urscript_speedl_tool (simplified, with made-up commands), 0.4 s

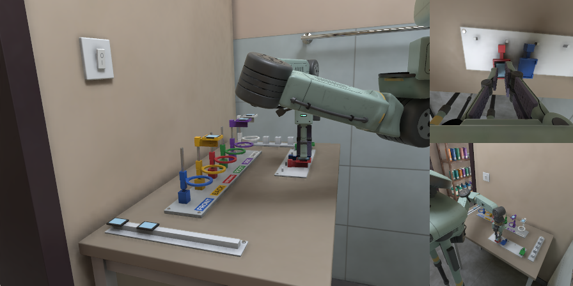R 266 266 969, 0 100 0, 30 0 95, 13. Base. Camera 324, -1 22 97, 100 5 0

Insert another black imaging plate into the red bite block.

speedl(in_tool([-0.002, 0.000, 0.023, 0.00, 0.00, 0.00]), a=5)
rq_move(227)
set_base([0.000, 0.000, 0.000])
